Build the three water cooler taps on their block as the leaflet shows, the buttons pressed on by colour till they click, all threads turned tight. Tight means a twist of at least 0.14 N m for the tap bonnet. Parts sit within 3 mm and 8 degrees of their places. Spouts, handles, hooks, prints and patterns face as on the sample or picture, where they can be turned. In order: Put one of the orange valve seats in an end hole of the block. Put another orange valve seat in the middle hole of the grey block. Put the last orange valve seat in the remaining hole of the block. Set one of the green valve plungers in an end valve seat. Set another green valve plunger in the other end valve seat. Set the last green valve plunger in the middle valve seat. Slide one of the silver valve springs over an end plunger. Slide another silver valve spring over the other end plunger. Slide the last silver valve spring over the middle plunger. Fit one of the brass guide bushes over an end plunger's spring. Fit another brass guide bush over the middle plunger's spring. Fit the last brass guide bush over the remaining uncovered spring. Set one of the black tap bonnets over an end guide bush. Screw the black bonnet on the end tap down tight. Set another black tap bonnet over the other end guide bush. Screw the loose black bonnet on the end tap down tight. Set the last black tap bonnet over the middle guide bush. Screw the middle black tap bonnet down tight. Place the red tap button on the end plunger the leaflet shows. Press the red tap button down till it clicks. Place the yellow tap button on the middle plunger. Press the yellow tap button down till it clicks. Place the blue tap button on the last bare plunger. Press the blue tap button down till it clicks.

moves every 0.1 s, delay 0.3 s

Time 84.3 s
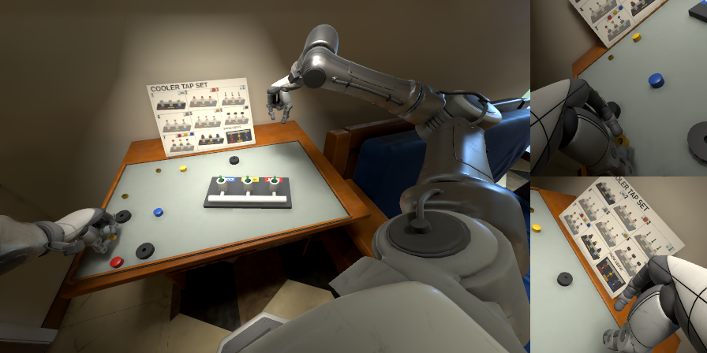C544 R515573396500600500430500571016t515528634i517574636m507547580r489543571e610549344 L399618310499600505518505402006t517467622i519436624m507453574r489455566e353546212

L550487519500506500500
L550488519500505499500
L550488519501505499500
L550488519501506500500
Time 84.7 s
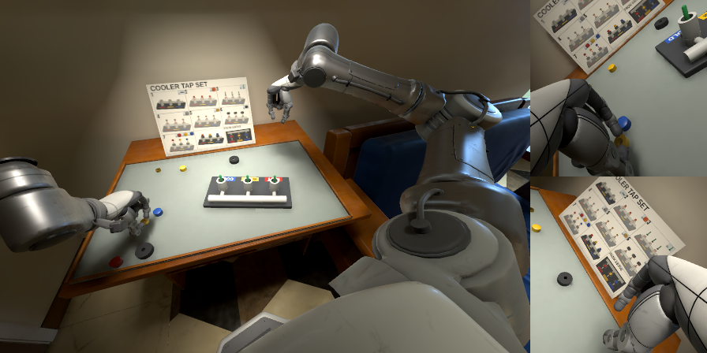C544 R515572396500600500430500571016t515528634i517574636m507547580r489543571e610549344 L421611319499600505509505401006t517467622i519436624m507453574r489455566e356547233

L550488518500506500500
L550488518500506500500
L550489519501506500500
L549489519501505500500
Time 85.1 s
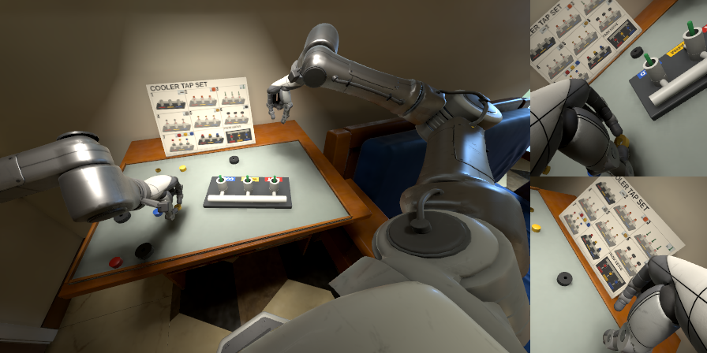C544 R515572396500600500430500571016t515528634i517574636m507547580r489543571e610549343 L443607328500600505501505400006t517467622i519436624m507453574r489455566e365548256

L549489519501505499500
L550490518501506499500
L550490518501506499500
L550490519501506500500
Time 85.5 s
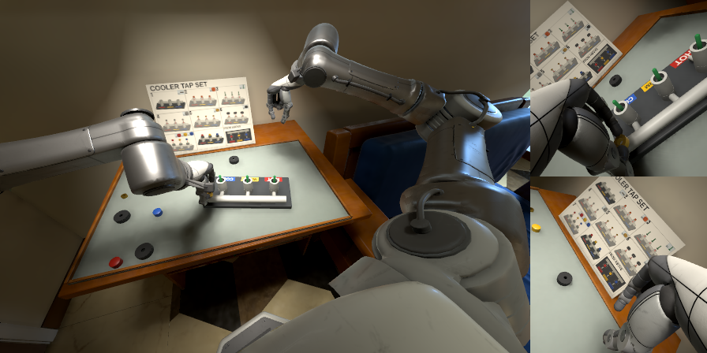C544 R515572396500600500430500571016t515528634i517574636m507547580r489543571e610549343 L465602337500600505492505400006t517467622i519436624m507453574r489455566e380546276

L549491519501506500500
L549492519501505499500
L548494518501505499500
L545496517501505499500
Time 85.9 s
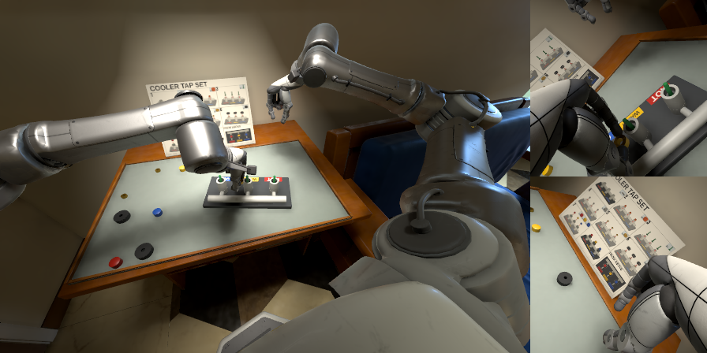C544 R514572396500600500430500571016t515528634i517574636m507547580r489543571e610549343 L487598346500600505483505402006t517467622i519436624m507453574r489455566e397544290

L532501512501505499500e528509511
Re500498500 L519504507501504499500
L508504503
hold
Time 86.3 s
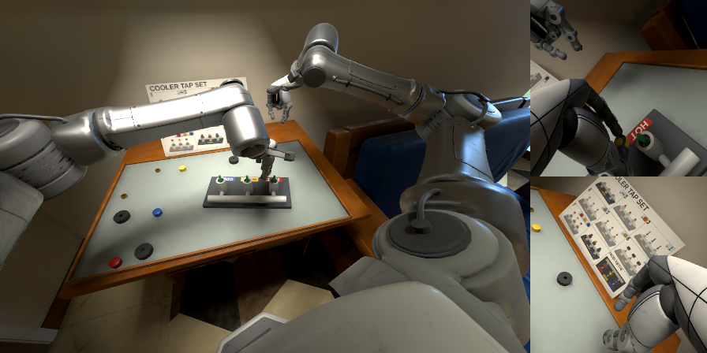C544 R514572396500600500430500571016t515528634i517574636m507547580r489543571e609549343 L508596354501600505476505403006t517467622i519436624m507453574r489455566e416543299

hold
hold
hold
hold
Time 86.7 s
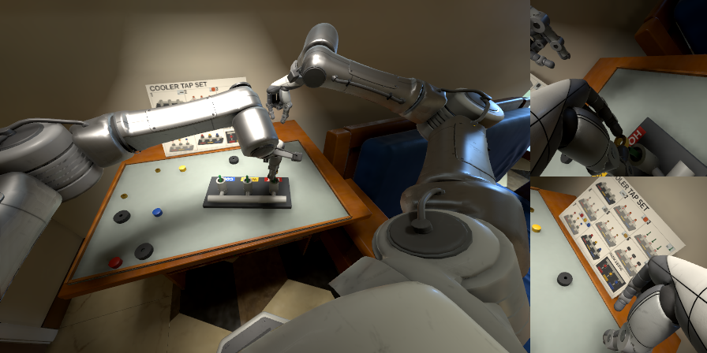C544 R514572396500600500430500571016t515528634i517574636m507547580r489543571e610548343 L511598356502600505473505404006t517467622i519436624m507453574r489455566e420545301

hold
L498498498
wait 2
L500499499
hold
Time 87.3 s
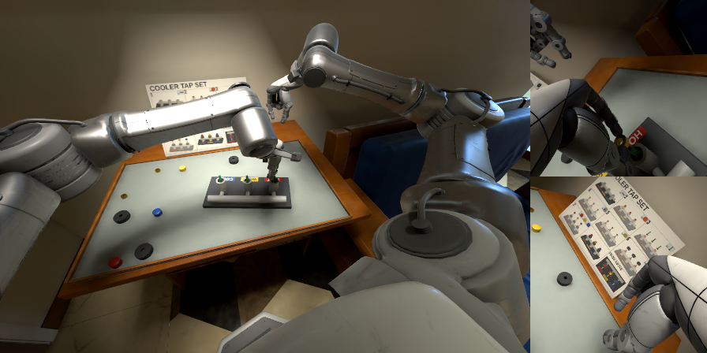C544 R514572396500600500430500571016t515528634i517574636m507547580r489543571e610548343 L511598356502600505474506404006t517467622i519436624m507453574r489455566e420545301

L500503499
L500509498
L500511498
L500509499
L500509499
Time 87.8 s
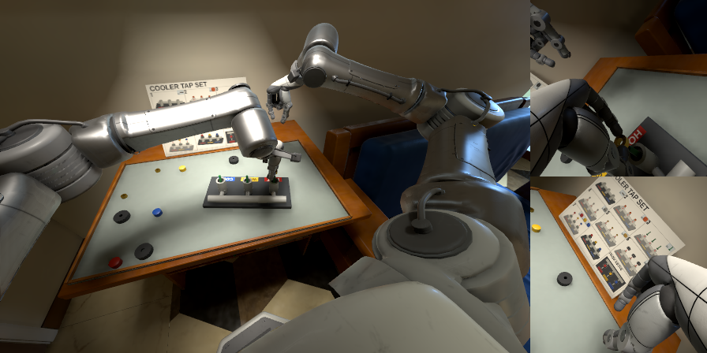C544 R514572396500600500430500571016t515528634i517574636m507547580r489543571e610548343 L511599356502600505474506404006t517467622i519436624m507453574r489455566e420545301

L499511499
L499511499t500499500i500502499
L499509498t500499500i500501500
L500505498t500501500i500499500
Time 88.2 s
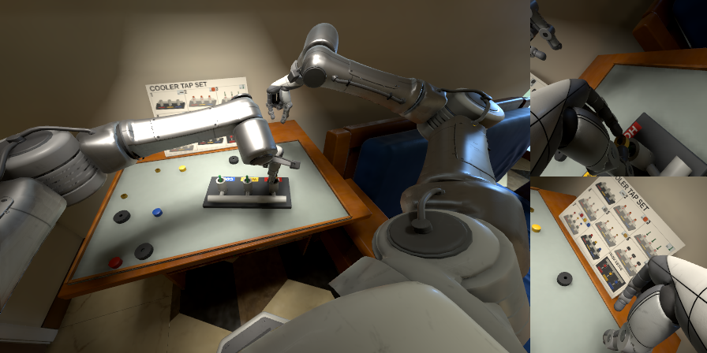C544 R514572396500600500430500571016t515528634i517574636m507547580r489543571e610548343 L511604356502600505474506404006t517467622i519436624m507453574r489455566e420548301

hold
Lt500501500i500499500
Lt500502500i500498500
Lt499505500i499495500
